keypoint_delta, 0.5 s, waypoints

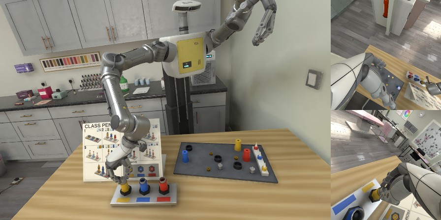R -240 499 504, -1 100 1, -95 0 -32, 13, tips 16 33 134, 27 63 136, 7 63 135, -11 47 60. L 252 8 603, -67 73 13, -52 -59 62, 104, tips 9 10 133, 25 -112 135, 6 -113 135, -11 -113 131. Base. Camera 593, -5 40 91, 99 12 0

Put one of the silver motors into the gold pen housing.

R500500500508500503491500497t499495500i500507500m500506500r500500500 L500500500 B500500500
